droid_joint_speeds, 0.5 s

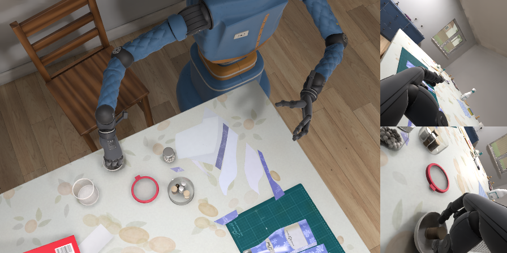R joints -15 68 50 79 68 -67 -35, 417 -768 50, -7 -33 -94, 100 0 -8, 18, tips 17 23 124, 26 70 125, 6 44 75, -13 40 66. L joints 66 16 -57 94 -143 21 -75, 631 -123 203, -4 -100 0, -100 4 0, 96, tips 17 21 117, 30 -111 121, 6 -116 119, -19 -116 116. Torso joints 192. Camera 1107 -733 1640, -39 17 -91, 45 90 -2

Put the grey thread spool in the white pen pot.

[0.03, 0.14, 0.07, 0.14, -0.10, -0.18, 0.31, 0.81, 0.000, 0.000, 0.000, 0.000, 0.000, 0.000, 0.000, 0.000, 0.000, 0.000, 0.000, 0.000, 0.00, 0.00, 0.00, 0.00, 0.00, 0.00, 0.00, 0.00, 0.000, 0.000, 0.000, 0.000, 0.000, 0.000, 0.000, 0.000, 0.000, 0.000, 0.000, 0.000, 0.000]
